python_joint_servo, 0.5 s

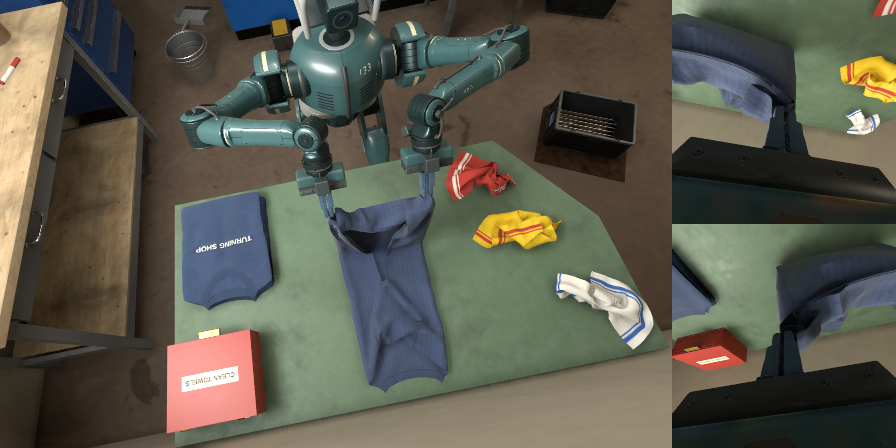R joints 119 34 -92 98 -90 88 -115, 521 -123 1062, 49 0 -87, 1 100 1, 3. L joints 128 33 -103 98 96 -81 64, 521 129 1062, 49 1 -87, 0 100 1, 4. Torso joints 275. Base. Camera 890 -111 1843, -39 0 -92, 19 98 -8
right.servo_j([2.081, 0.591, -1.608, 1.716, -1.579, 1.534, -2.005])
right.gripper.move(0.003)
left.servo_j([2.227, 0.584, -1.798, 1.715, 1.668, -1.420, 1.108])
left.gripper.move(0.004)
torso.move(0.275)
base.move(0.000, 0.000, 0.000)

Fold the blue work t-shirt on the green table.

right.servo_j([2.083, 0.585, -1.607, 1.703, -1.589, 1.530, -2.013])
right.gripper.move(0.006)
left.servo_j([2.228, 0.581, -1.793, 1.702, 1.661, -1.417, 1.102])
left.gripper.move(0.006)
